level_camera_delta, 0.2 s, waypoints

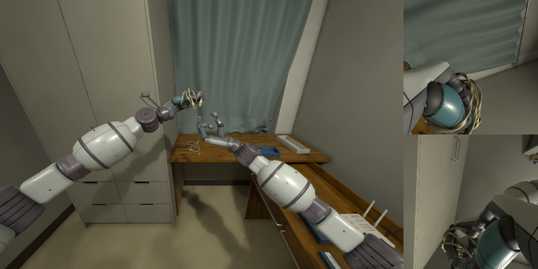R 23 171 613, -33 -86 38, -94 34 -4, 27, tips 22 25 153, 22 91 155, 9 54 93. L -11 76 637, 95 -31 -9, -10 0 -100, 0, tips 23 -44 155, 31 -64 155, 6 -57 153. Base. Head 0 23. Camera 770, 0 39 92, 100 0 0

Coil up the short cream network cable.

R461510497514519499500t500500500i500500500m499500500 L500499500500500500500t500481494i499512496m500502499 B500500500
